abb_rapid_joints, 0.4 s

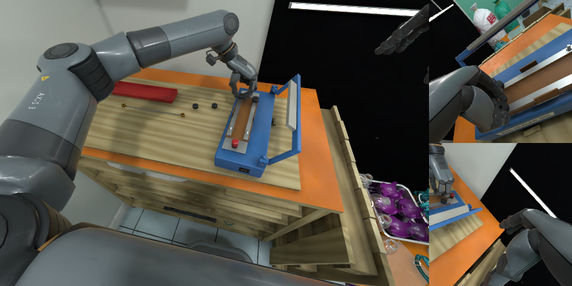R joints 47 92 -10 117 96 -84 28, 522 -303 321, 0 0 -100, 97 26 0, 96, tips 17 -13 122, 29 106 123, 6 107 125, -18 107 121. L joints 84 44 -70 77 116 -65 -42, 635 16 112, 0 1 -100, -5 100 1, 15, tips 17 -30 123, 25 -62 125, 6 -62 124, -13 -40 60. Torso joints 595. Base. Camera 123 15 481, 59 12 -80, 19 -98 0
T_ROB_R: MoveAbsJ [46.8,92.3,-9.9,117.5,95.7,-84.2,27.8], vmax, fine, tool0;
T_ROB_R: g_MoveTo 96.0;
T_ROB_R: Set_thumb [16.9,-12.8,121.9];
T_ROB_R: Set_index [29.1,106.0,123.5];
T_ROB_R: Set_middle [5.6,107.0,124.6];
T_ROB_R: Set_ring [-18.0,106.9,121.1];
T_ROB_L: MoveAbsJ [84.4,44.3,-69.6,77.2,115.9,-64.7,-42.0], vmax, fine, tool0;
T_ROB_L: g_MoveTo 15.5;
T_ROB_L: Set_thumb [16.5,-30.3,123.0];
T_ROB_L: Set_index [24.9,-62.0,125.0];
T_ROB_L: Set_middle [5.6,-62.5,124.1];
T_ROB_L: Set_ring [-13.2,-40.1,60.0];
Set_torso [594.6];
Set_base [0.0,0.0,0.0];

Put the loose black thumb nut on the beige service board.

T_ROB_R: MoveAbsJ [47.0,92.1,-10.2,117.5,95.5,-84.3,27.9], vmax, fine, tool0;
T_ROB_R: Set_thumb [16.8,-12.7,121.9];
T_ROB_R: Set_index [29.1,105.9,123.5];
T_ROB_R: Set_ring [-18.0,106.8,121.1];
T_ROB_L: MoveAbsJ [101.4,54.0,-98.0,99.0,95.3,-36.9,19.5], vmax, fine, tool0;
T_ROB_L: g_MoveTo 0.6;
T_ROB_L: Set_thumb [18.6,-48.2,117.0];
T_ROB_L: Set_index [23.9,-51.0,121.6];
T_ROB_L: Set_middle [5.6,-55.1,120.6];
T_ROB_L: Set_ring [-13.2,-41.1,57.4];
